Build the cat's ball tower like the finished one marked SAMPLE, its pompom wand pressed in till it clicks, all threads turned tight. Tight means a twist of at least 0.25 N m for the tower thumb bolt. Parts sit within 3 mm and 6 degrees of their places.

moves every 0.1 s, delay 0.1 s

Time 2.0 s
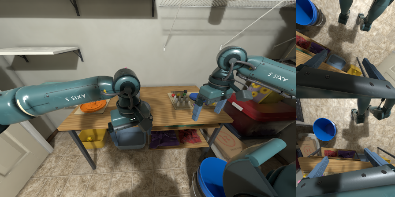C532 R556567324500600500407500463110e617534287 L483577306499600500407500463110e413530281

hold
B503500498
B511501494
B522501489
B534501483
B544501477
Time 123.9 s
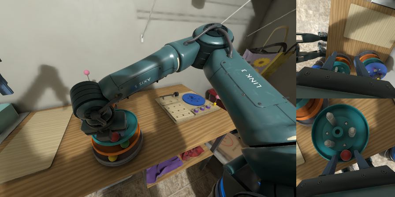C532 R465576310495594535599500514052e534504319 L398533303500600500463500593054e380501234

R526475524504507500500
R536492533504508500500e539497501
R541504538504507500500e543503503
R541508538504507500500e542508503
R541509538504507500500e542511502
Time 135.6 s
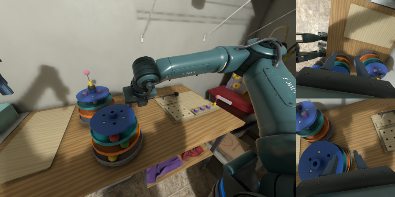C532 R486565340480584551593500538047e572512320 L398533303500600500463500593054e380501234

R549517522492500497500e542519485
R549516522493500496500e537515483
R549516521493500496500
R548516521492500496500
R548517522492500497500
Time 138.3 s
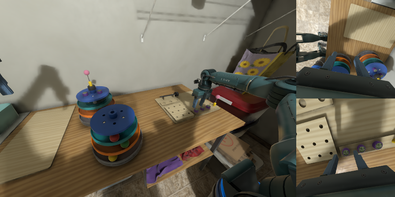C532 R580599382500600501593500537047e600534309 L398533303500600500463500593054e380501234

R501523498
R500518500
R500510500
R500504500
hold
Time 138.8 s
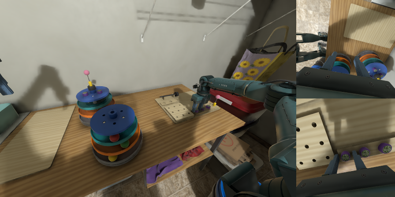C532 R580608381500600501593500538041e600537310 L398533303500600500463500593054e380501234

hold
R500500500500500500482
hold
hold
hold
R500498500
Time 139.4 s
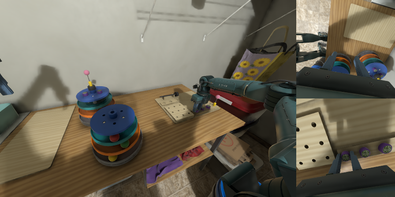C532 R580608381500600501593500538027e600537310 L398533303500600500463500593054e380501234

R499489500
R495478498500498500500
R482472493500496500500
R469471487500494499500
R459476483499494499500
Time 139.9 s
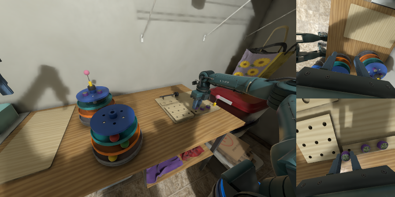C532 R575599379500600501591500541027e601535309 L398533303500600500463500593054e380501234

R454480481499494500500
R451483480499494501500e493490505
R450484480500494500500e491489506
R451484480500494500500e488488508
R451484480500494500500
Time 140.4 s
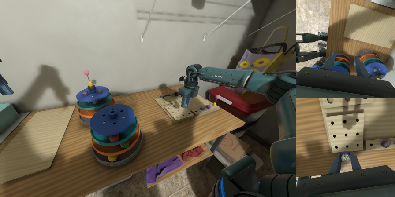C532 R554590371500600501587500550027e599530310 L398533303500600500463500593054e380501234

R452484480499494500500
R451484480499494500500
R451484480500494501500
R452484481500494501500
R452484481500494500500
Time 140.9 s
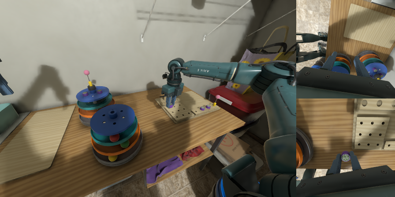C532 R526581359500600501580500560027e589525316 L398533303500600500463500593054e380501234

R451484480500494500500e468484512
R450483480500493500500e466482510
R451483480500493500500
R452484480500494500500
R452484481500494501500
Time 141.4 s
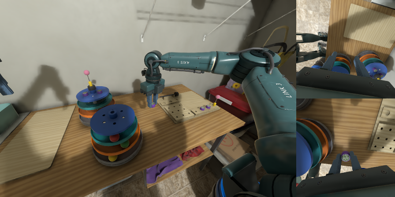C532 R500572349501600501573499569027e572517322 L398533303500600500463500593054e380501234

R451483480500494501500
R452484480499494500500
R451484480500494500500
R451484481500494500500
R452484481500494500500
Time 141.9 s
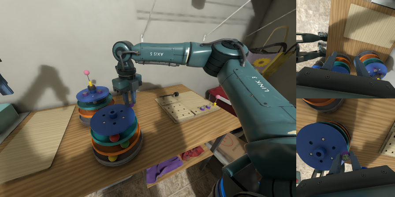C532 R475564339500600501565499576027e551512324 L398533303500600500463500593054e380501234

R452485480500494501500e454490491
R453492481500494501500
R458501483500494500500
R471512489500495500500
R486517495500496501500
